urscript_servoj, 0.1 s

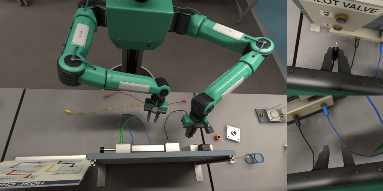R joints 100 4 -104 98 -109 82 -74, 576 83 132, 45 -7 -89, -16 -99 0, 28. L joints 110 49 -115 106 -102 63 -119, 660 262 164, 42 0 -91, 1 -100 0, 13. Torso joints 588. Base. Camera 828 -72 939, -44 13 -89, 3 99 13
servoj([1.7397, 0.0765, -1.8224, 1.7101, -1.9081, 1.4257, -1.2861]) # right
rq_move(191) # right
servoj([1.9180, 0.8471, -2.0092, 1.8443, -1.7877, 1.1080, -2.0749]) # left
rq_move(226) # left
set_torso([0.588])
set_base([0.000, 0.000, 0.0000])

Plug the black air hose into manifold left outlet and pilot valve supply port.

servoj([1.7401, 0.0762, -1.8222, 1.7084, -1.9053, 1.4272, -1.2881]) # right
servoj([1.9092, 0.8328, -2.0058, 1.8226, -1.7801, 1.1022, -2.0890]) # left
rq_move(255) # left
set_base([0.000, 0.000, -0.0004])
